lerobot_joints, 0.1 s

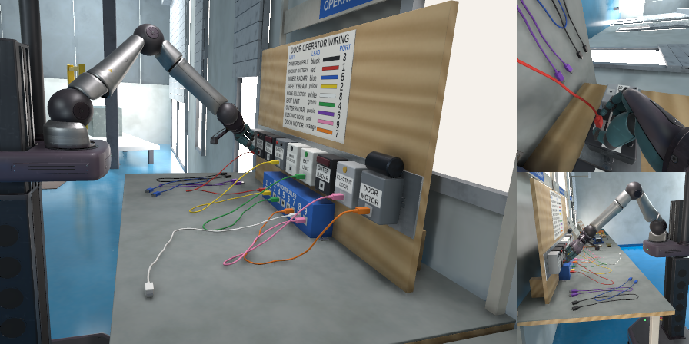R joints -37 50 -32 89 -64 -43 2, 685 244 162, 75 1 -67, -1 100 0, 15, tips 15 26 124, 15 69 125, 7 43 67, -10 42 60, -22 40 55. Torso joints 720. Base. Camera 229 -1167 392, 32 93 -21, 95 -31 6
{"j1.pos": -36.7, "j2.pos": 50.1, "j3.pos": -31.8, "j4.pos": 89.5, "j5.pos": -64.3, "j6.pos": -42.7, "j7.pos": 1.7, "grip.pos": 16, "thumb_x.pos": 15.4, "thumb_y.pos": 25.5, "thumb_z.pos": 123.8, "index_x.pos": 15.1, "index_y.pos": 68.6, "index_z.pos": 124.8, "middle_x.pos": 6.7, "middle_y.pos": 42.5, "middle_z.pos": 67.2, "ring_x.pos": -10.1, "ring_y.pos": 42.5, "ring_z.pos": 59.8, "little_x.pos": -21.7, "little_y.pos": 40.3, "little_z.pos": 54.7, "t1.pos": 719.7, "forward.pos": 0.0, "left.pos": 0.0, "turn_left.pos": 0.0}

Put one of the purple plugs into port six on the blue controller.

{"j1.pos": -37.3, "j2.pos": 49.2, "j3.pos": -31.9, "j4.pos": 90.1, "j5.pos": -65.0, "j6.pos": -42.6, "j7.pos": 2.0, "grip.pos": 17, "thumb_x.pos": 15.0, "thumb_y.pos": 24.8, "thumb_z.pos": 124.6, "index_x.pos": 14.8, "index_y.pos": 69.3, "index_z.pos": 124.8, "middle_x.pos": 5.8, "middle_y.pos": 43.5, "middle_z.pos": 73.2, "ring_x.pos": -10.1, "ring_y.pos": 39.5, "ring_z.pos": 63.8, "little_x.pos": -20.7, "little_y.pos": 38.3, "little_z.pos": 57.7, "t1.pos": 719.7, "forward.pos": 0.0, "left.pos": 0.0, "turn_left.pos": 0.0}
